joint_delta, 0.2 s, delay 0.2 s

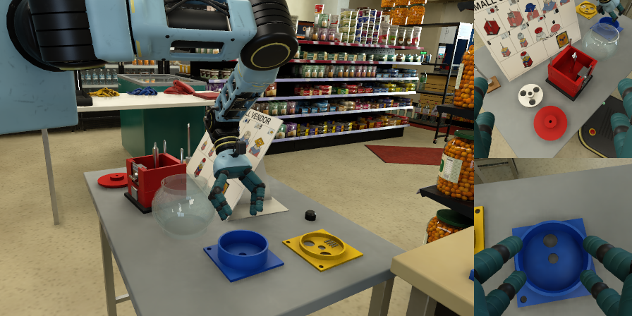R joints 96 33 -131 102 -90 92 93, 370 -280 106, -28 -57 -77, -90 43 0, 53, tips 19 -35 131, 19 35 131, -19 35 131, -19 -34 131. L joints -12 52 55 125 -67 102 -124, 345 332 388, 38 -67 -63, -87 -49 0, 112, tips 19 66 131, 19 -66 131, -19 -66 131, -19 66 131. Torso joints 706. Base. Camera -136 -734 432, 70 65 -30, 69 -72 3

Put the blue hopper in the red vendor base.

R476535512510464484500535t500479500i500522500m500522500r500478500 L501502500500501500502500r500500500 T499 B500500500
